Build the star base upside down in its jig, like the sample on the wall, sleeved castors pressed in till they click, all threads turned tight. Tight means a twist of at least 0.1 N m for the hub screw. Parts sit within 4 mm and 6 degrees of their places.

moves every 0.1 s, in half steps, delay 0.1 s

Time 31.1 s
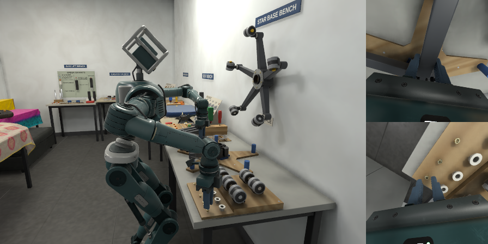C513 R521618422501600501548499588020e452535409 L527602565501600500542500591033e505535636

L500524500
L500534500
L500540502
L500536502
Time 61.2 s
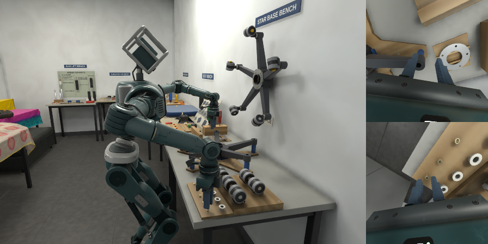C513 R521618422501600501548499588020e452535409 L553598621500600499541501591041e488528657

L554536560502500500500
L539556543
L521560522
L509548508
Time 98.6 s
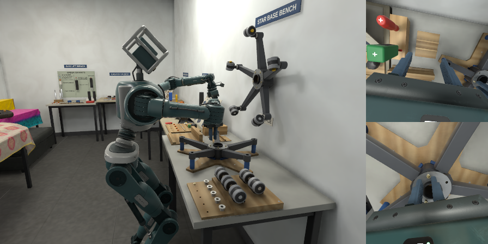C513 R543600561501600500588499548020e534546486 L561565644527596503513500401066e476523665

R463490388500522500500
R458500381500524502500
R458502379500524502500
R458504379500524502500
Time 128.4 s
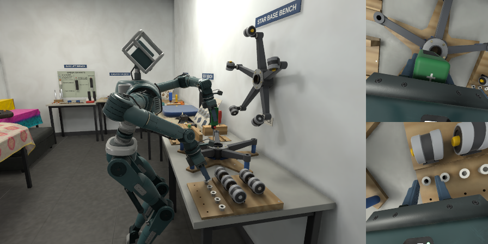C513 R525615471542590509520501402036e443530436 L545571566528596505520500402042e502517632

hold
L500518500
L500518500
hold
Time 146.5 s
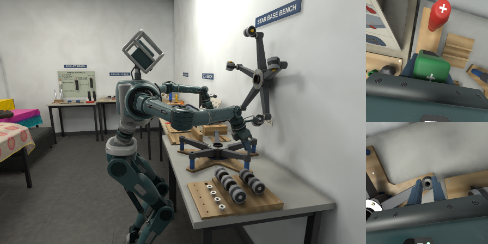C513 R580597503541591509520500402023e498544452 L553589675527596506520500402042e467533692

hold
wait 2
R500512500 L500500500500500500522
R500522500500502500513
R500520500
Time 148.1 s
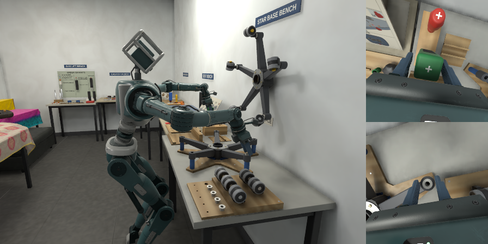C513 R580599503541591508520500402036e498544452 L553581675527596506520500402064e466530692

R434478445 L473410492
R409492424 L445432489e460472516
R398498418 L419458485
R395502415 L409476483
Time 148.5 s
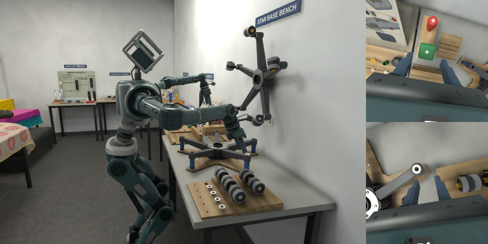C513 R565594491542591508520500402036e479539441 L545562673527596506520500402064e459523695

R395502415 L412482482
R397502415 L431488486
R399506416e369466491 L453492490
R406524421e385474503 L475498495
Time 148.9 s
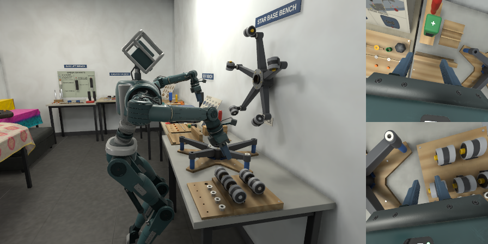C513 R546594475542591509520500402036e457533436 L530558670527596506520500402064e449524698

R420544432e409478508
R446570454e456484507
R472586476e500500502
R489580492e521506496
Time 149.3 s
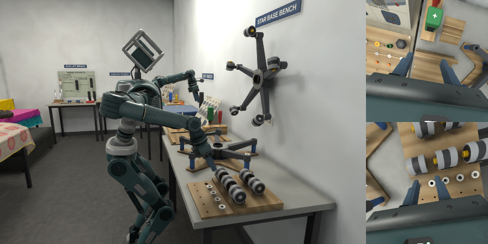C513 R529603461542590509520500402036e438528437 L526558669527596506520500402064e447524699

R498556498498500500500e526504495
R500530500e517504497 L500500500
R500510502 L500502500
hold
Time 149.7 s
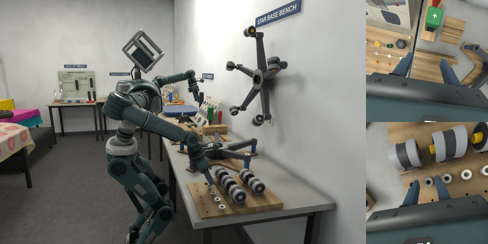C513 R528615460542591508520500402036e442529436 L527558669527596506520500402064e447524699

hold
hold
hold
R502514498
R502526498
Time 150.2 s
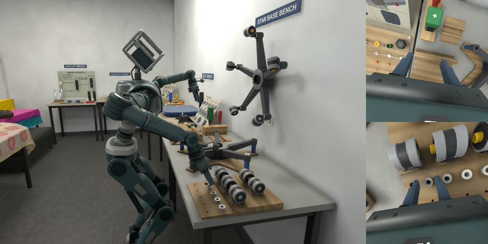C513 R528615460542591508520500402036e442529436 L527558669527596506520500402064e447524699

R500528498
R500522500502500500464
hold
R500504500
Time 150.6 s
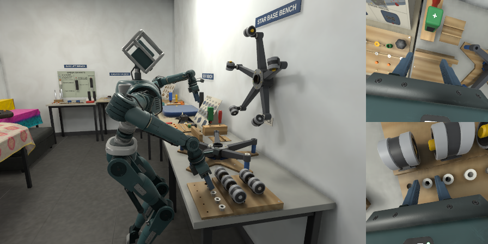C513 R528621460541591509520500402032e445530436 L527558669527596506520500402064e447524699

hold
R500498500
R500486500
R500468500
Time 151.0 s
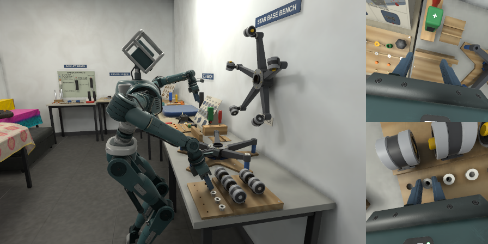C513 R528621460541591509520501402023e446530436 L527558669527596506520500402064e447524699

R500450500
R500432500
R502414502
R504402511e468498506
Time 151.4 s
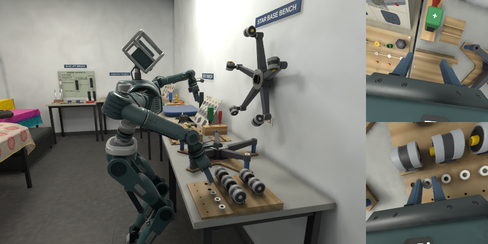C513 R528611460541591509520500402023e441528436 L527558669527596506520500402064e447524699

R517408536
R531424566
R545456597
R552484615
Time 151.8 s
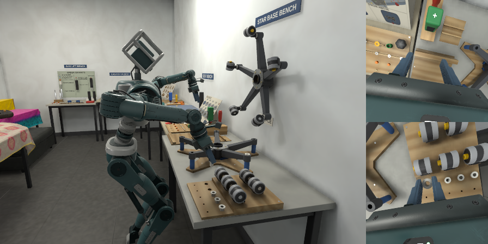C513 R531592467541591509520500402023e440528436 L526558669527596506520500402064e447524699

R555500620
R557502622
R556500624
R555500622
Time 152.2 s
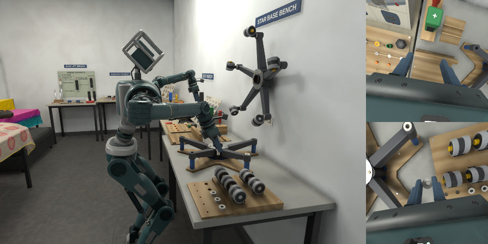C513 R543590492541591509520500402023e465535437 L527558669527596506520500402064e447524699

R557500620e635532560
R559500618
R561498619
R561500619
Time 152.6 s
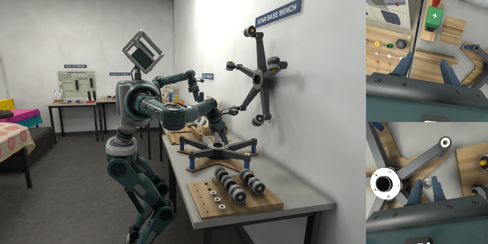C513 R555590517541591508520500402023e494543449 L527558669527596506520500402064e447524699

R564500617
R566500618
R569500612
R576500606
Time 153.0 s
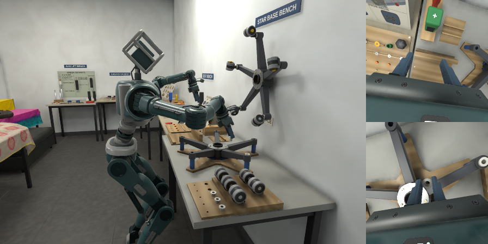C513 R568590542541591508520500402023e514547470 L527558669527596506520500402064e447524699

R592500586e546492605
R609500565
R616498542
R611502527
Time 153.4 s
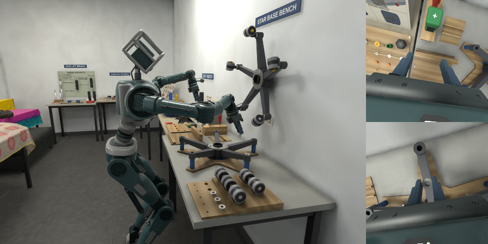C513 R591590562541591508520500402023e526545499 L527558669527596506520500402064e447524699

R583510513
R550522504
R523520499
hold
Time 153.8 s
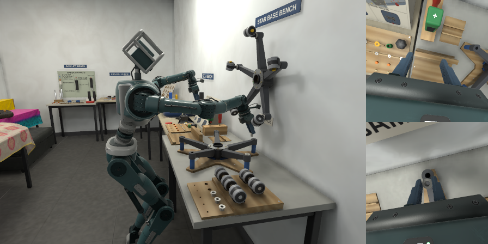C513 R605592565541591508520500402023e527545510 L527558669527596506520500402064e447524699

R502500498
hold
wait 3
R506504501
R512506502
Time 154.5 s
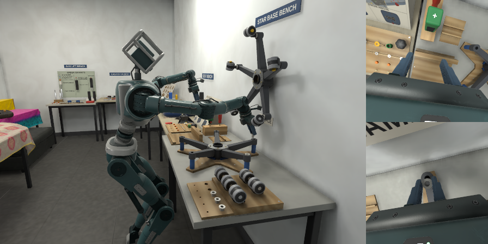C513 R606593565542591508520500402023e527546510 L527558669527596506520500402064e447524699

R513508505
R511508504
R508508502
R502506500
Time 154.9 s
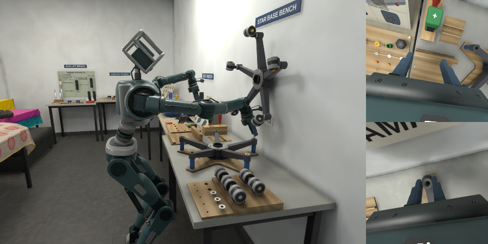C513 R609595566542591508520500402023e527546514 L527558669527596506520500402064e447524699

R500510502
R500512500
R500510500
hold
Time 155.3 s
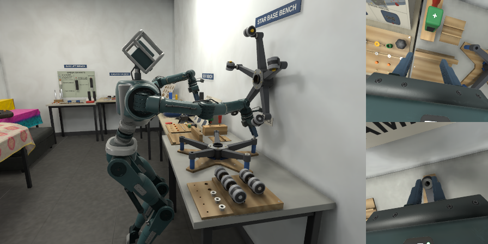C513 R609597566542591508520500402023e527547515 L527558669527596506520500402064e447524699

R500500500
hold
R500502500
R500512500
R500522500500500500513
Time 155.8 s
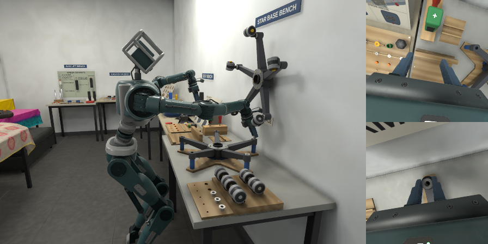C513 R609598566542590508520500402023e527547515 L527558669527596506520500402064e447524699

R500518500
hold
hold
R500496500
R500480500
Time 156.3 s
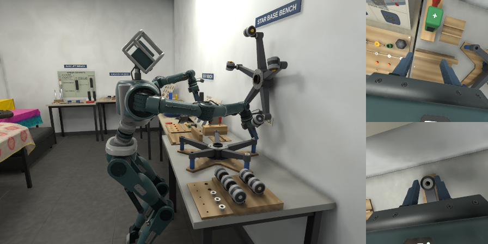C513 R609601566542591509520500402036e527548515 L527558669527596506520500402064e447524699

R494464499
R465464493
R431476486
R405486476
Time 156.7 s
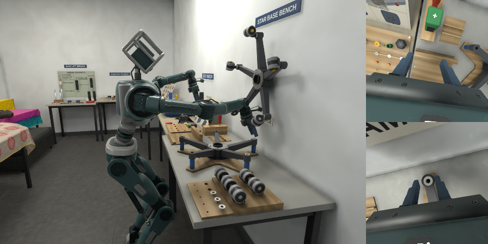C513 R604594565542590509520500402036e527546506 L527558669527596506520500402064e447524699

R387494473
R383500455
R389502432
R404500409
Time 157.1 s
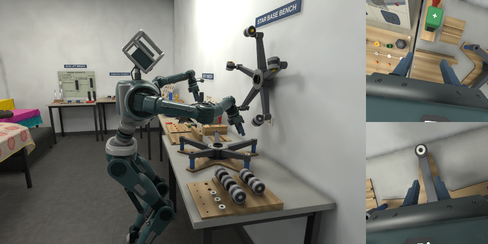C513 R584593559542590508520500402036e524547489 L527558669527596506520500402064e447524699

R420500394
R430502385
R432502382
R435502380
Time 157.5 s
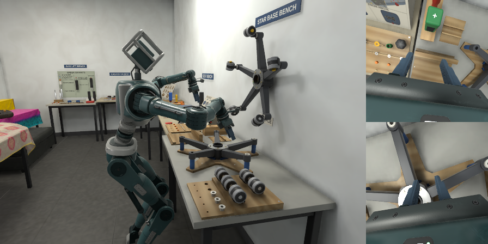C513 R564593535542590509520500402036e506547460 L527558669527596506520500402064e447524699

R441502380
R446504377
R450502375
R452502374
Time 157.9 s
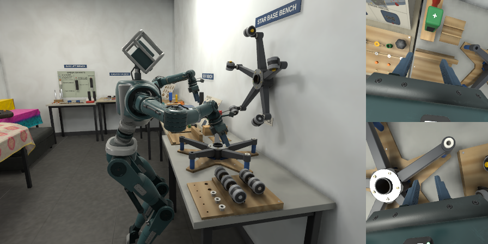C513 R553593513542590509520500402036e489543446 L527558669527596506520500402064e447524699

R452504374
R455504372
R457502373e381464484
R457502373
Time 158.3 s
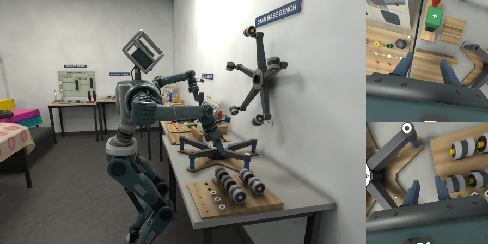C513 R543594486542591509520501402036e461534436 L527558669527596506520500402064e447524699

R456504375
R457518381
R463536394
R475560423e477500503
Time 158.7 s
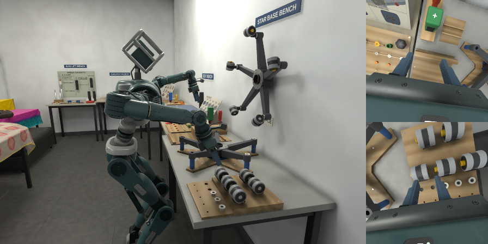C513 R534595460541591509520501402036e441528436 L526558669527596506520500402064e447524699

R487582454498500500500e504508499
R493582482e521508496
R497568495e527508495
R500540500
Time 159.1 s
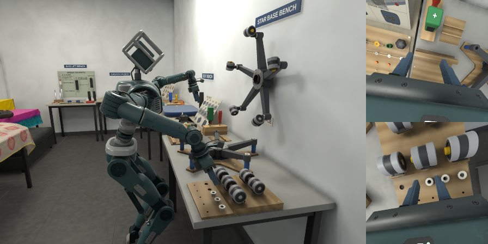C513 R530610449542591509520501402036e440528436 L527558669527596506520500402064e447524699

hold
R500504500
R500500500
hold
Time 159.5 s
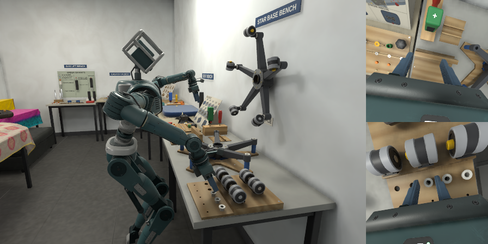C513 R530616449542591509520500402036e443529436 L527558669527596506520500402064e447524699

R500508500
R500520500
R502526500
R502524500500498502464
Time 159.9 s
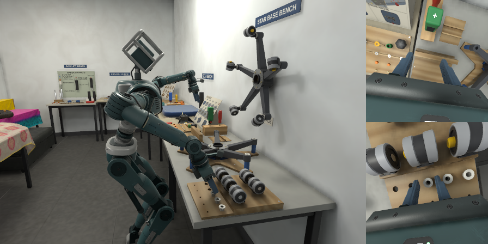C513 R530618449542591509520500402036e444529436 L527558669527596506520500402064e447524699

R500516500
R498506500500500500500
R498502498
hold
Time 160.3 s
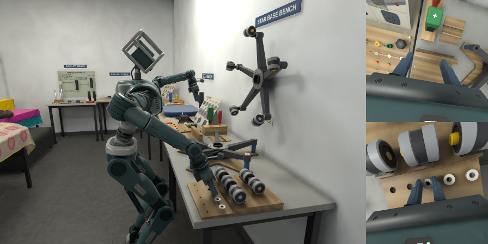C513 R530621449541591509520500402023e446530436 L527558669527596506520500402064e447524699

R500492500
R500478500
R500458500
R500442500
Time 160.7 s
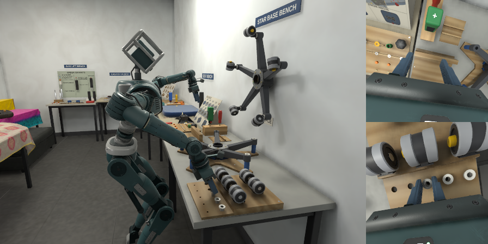C513 R530618448541591509520500402023e445529436 L527558669527596506520500402064e447524699

R500422502e466494505
R501404504e460494506
R505402526e474496505
R509414557
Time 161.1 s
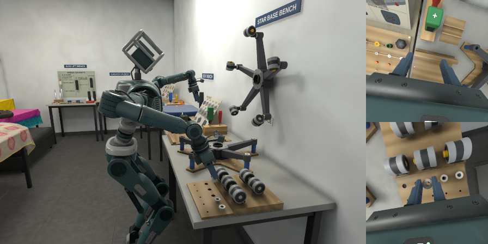C513 R531598451541591509520500402023e437527437 L526558669527596506520500402064e447524699

R514442591
R519474614
R521494627
R522502633
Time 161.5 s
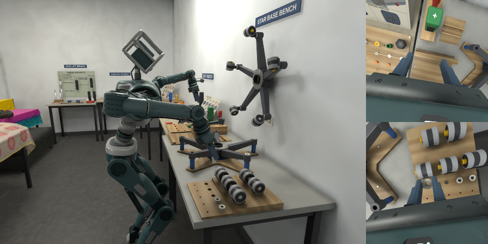C513 R534590469541591508520500402023e441527436 L527558669527596506520500402064e447524699

R520502633
R520500631
R520500631
R520500633
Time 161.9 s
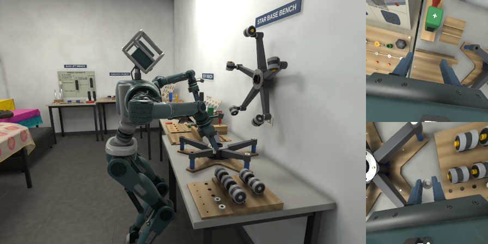C513 R538590501541591508520500402023e469536437 L527558669527596506520500402064e447524699

R520500633e642542556
R520500631e636538573
R522498631e629534586
R518502632502500500500e618532602
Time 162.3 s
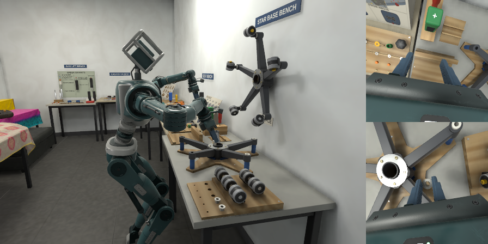C513 R542590525541591508520500402023e491543447 L527558669527596506520500402064e447524699

R520500633e606524612
R520498633
R518500632
R518500630
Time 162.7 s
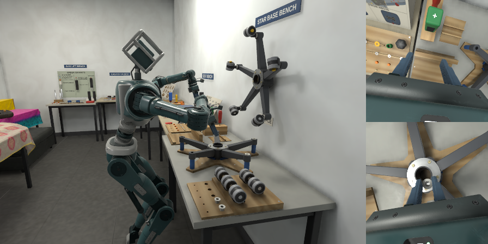C513 R546590553541591508520500402023e514549471 L527558669527596506520500402064e447524699

R518500630
R518498632
R518498630
R520500631
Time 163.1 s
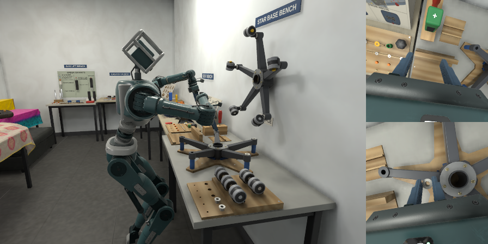C513 R550590580541591508520499402023e525551498 L527558669527596506520500402064e447524699

R519500628
R517500624
R515508597
R510520559
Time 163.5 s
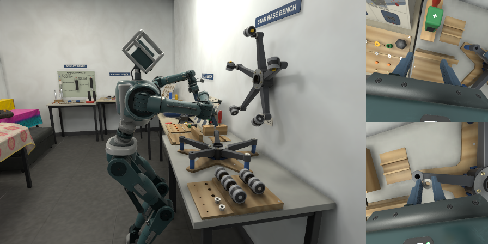C513 R554591609541591508520499402023e525549530 L527558669527596506520500402064e447524699

R505522526
R503512507
hold
hold
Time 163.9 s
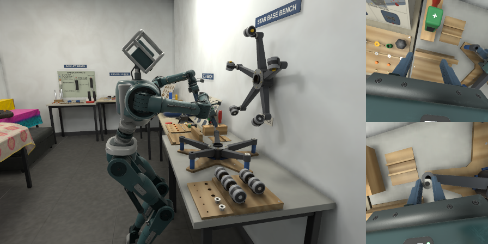C513 R555593612542591509520500402023e524550533 L527558669527596506520500402064e447524699

hold
R506502501
R512506502
R514506503
R512506502
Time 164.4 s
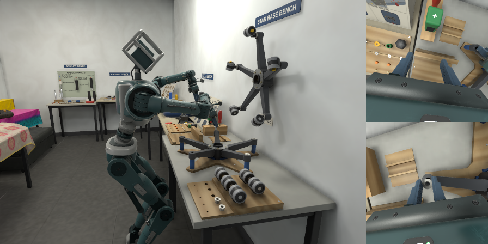C513 R557594612541591509520500402023e524550533 L527558669527596506520500402064e447524699

R508506500
R502508500
R500510500
R500512500
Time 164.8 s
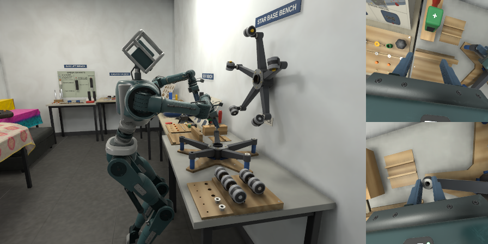C513 R558596613541591509520500402023e524550534 L527558669527596506520500402064e447524699

hold
hold
hold
R500506500
R500514500
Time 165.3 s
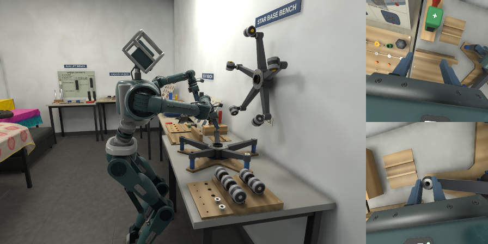C513 R558597613541591509520500402023e524551534 L527558669527596506520500402064e447524699

R500518500
R500514500500502500513
R500508500
R500504500500500500500
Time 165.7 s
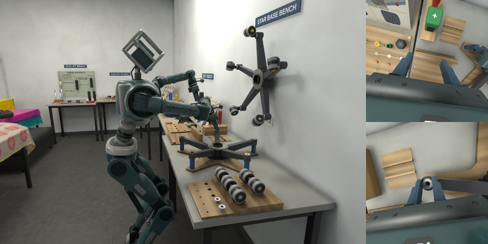C513 R558600613542591508520500402024e523553534 L527558669527596506520500402064e447524699

hold
R500498500
R500480500
R499464494
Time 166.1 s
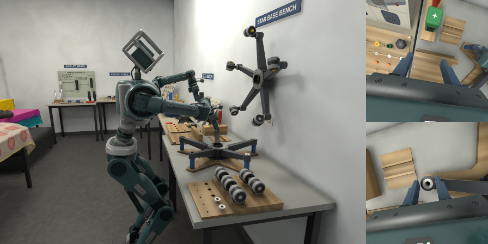C513 R558600613542591508520500402036e523553534 L527558669527596506520500402064e447524699

R494466458499500504500
R488476418499500506500
R484490389498500508500
R481500374498500510500
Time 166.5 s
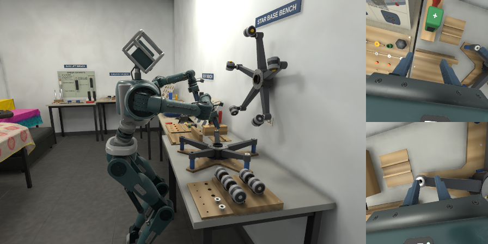C513 R557594604540591508520500402036e526550526 L527558669527596506520500402064e447524699

R482502370498500510500
R480502367498500510500
R480504367498500510500
R480504367496500509500e466492377
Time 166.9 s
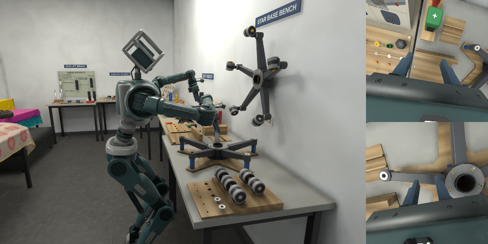C513 R553594577534594507520501402036e525552499 L527558669527596506520500402064e447524699

R481504365496500511500
R480502367498500512500
R480502367498500510500
R480502367498500510500
